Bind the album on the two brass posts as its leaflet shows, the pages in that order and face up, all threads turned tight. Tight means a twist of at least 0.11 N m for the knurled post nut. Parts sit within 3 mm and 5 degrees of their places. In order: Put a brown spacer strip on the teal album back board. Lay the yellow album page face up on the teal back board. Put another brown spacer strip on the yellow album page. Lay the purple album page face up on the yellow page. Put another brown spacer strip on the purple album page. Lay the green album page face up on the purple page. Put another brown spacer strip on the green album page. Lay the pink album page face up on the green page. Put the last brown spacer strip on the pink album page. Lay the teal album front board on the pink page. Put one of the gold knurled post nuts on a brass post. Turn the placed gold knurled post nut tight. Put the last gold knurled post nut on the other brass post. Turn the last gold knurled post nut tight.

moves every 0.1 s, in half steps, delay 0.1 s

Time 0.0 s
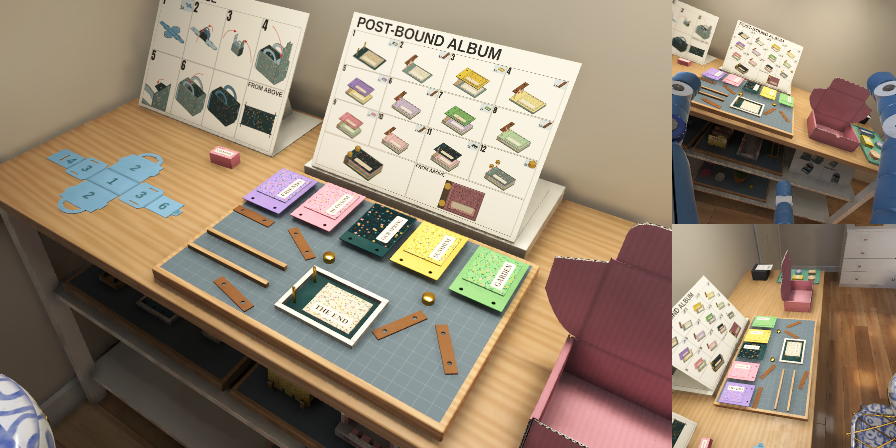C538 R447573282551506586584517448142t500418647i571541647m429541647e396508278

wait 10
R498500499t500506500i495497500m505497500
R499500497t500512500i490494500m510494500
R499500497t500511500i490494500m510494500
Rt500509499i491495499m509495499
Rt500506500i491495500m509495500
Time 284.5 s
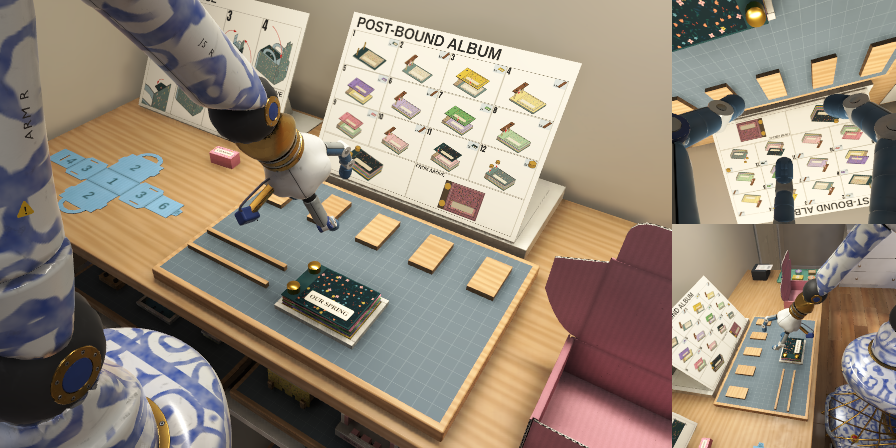C538 R493616417532580551472456585074t500455646i540523646m461523647e444505339

R529474539531500478500
R523478533526500482500
R517484523518500487500
R511490513511500492500
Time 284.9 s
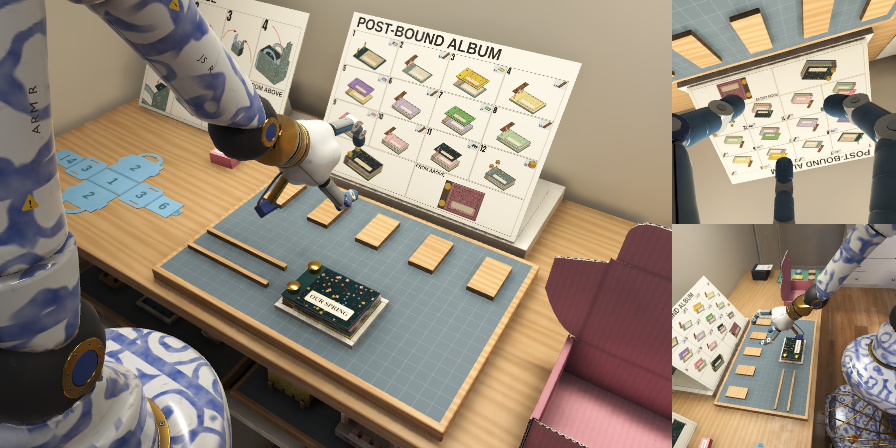C538 R499610426541562567465444575074t500455646i540523646m461523647e445506344

hold
hold
R500500500501500498500
hold
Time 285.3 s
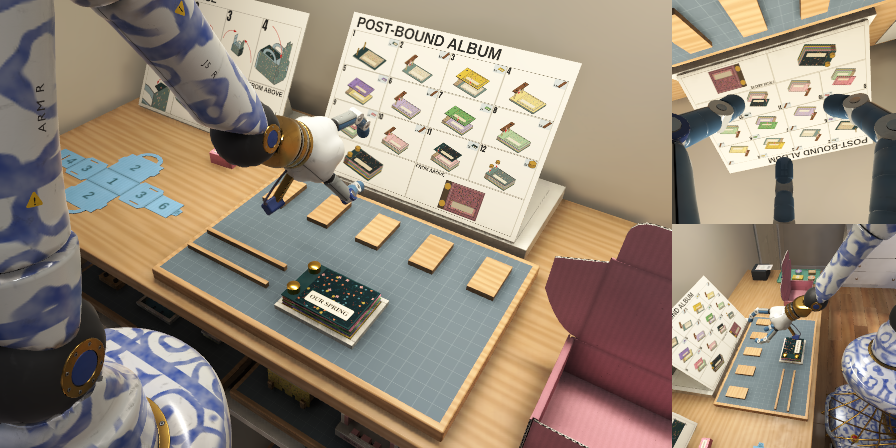C538 R500608428543557569463441572074t500455646i540523646m461523647e446506345

hold
hold
hold
hold
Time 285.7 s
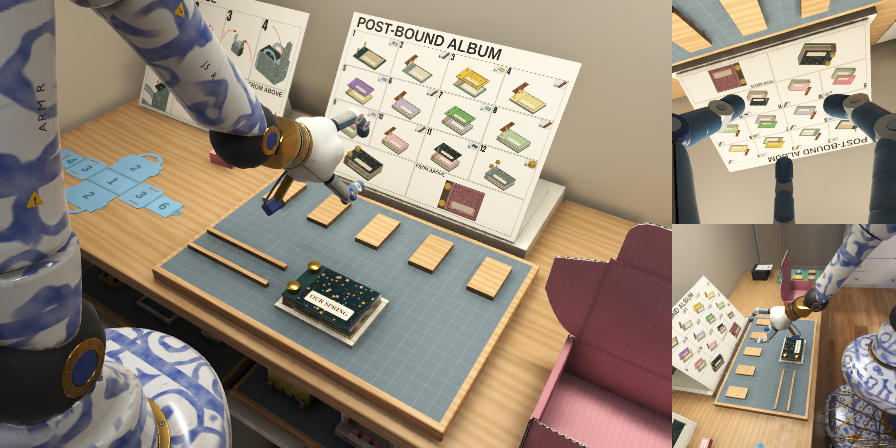C538 R500608428544557570462441572074t500455646i540523646m461523647e446506345

hold
hold
hold
hold
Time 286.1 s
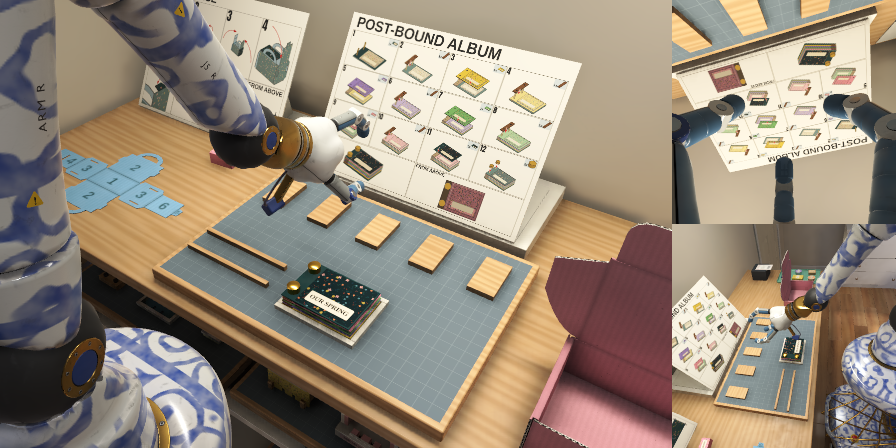C538 R500608428544557570462441572074t500455646i540523646m461523647e446506345

done
